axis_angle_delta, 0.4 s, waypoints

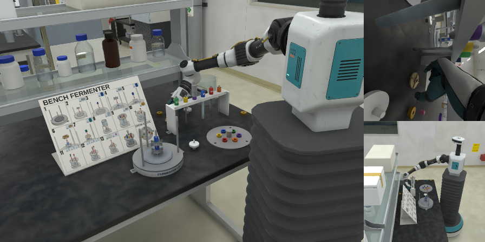R 361 -597 40, 64 -10 -76, 17 99 0, 43, tips 15 7 125, 15 87 126, 6 43 74, -10 40 66, -21 39 60. Base. Camera 495 752 710, -12 -88 -46, -99 16 -4

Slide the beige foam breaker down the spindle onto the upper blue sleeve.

position: -0.3 0.0 -3.0; rotation: -0.85 -0.17 -0.49 0.3; gripper: 4.3; thumb: 0.0 0.0 0.0; index: 0.0 0.0 0.0; middle: 0.0 0.0 0.0; ring: 0.0 0.0 0.0; little: 0.0 0.0 0.0
base: 0.0 0.0 0.0
